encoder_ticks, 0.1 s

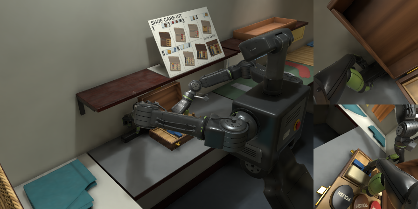R joints 86 32 -102 86 113 -41 -46, 511 -35 67, 8 5 -100, 8 100 6, 36, tips 15 20 124, 24 71 125, 7 71 125, -10 42 56, -22 41 51. L joints 94 24 -121 68 60 -35 66, 685 153 61, 13 -1 -99, -99 8 -13, 50, tips 15 -14 124, 24 -79 125, 7 -80 125, -10 -40 66, -21 -39 60. Torso joints 393. Base. Camera -369 923 913, 65 -59 -48, -70 -72 -6
3029,2413,891,3027,3331,1579,1524,36,15,20,124,24,71,125,7,71,125,-10,42,56,-22,41,51,3118,2322,677,2823,2732,1651,2801,50,15,-14,124,24,-79,125,7,-80,125,-10,-40,66,-21,-39,60,393,0,0,2048

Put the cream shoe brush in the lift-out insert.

3028,2414,891,3027,3331,1579,1523,42,15,16,124,24,75,125,7,75,125,-10,42,56,-21,41,52,3118,2322,677,2823,2732,1651,2801,51,15,-14,124,24,-80,125,7,-80,126,-10,-40,66,-21,-39,60,393,0,0,2048
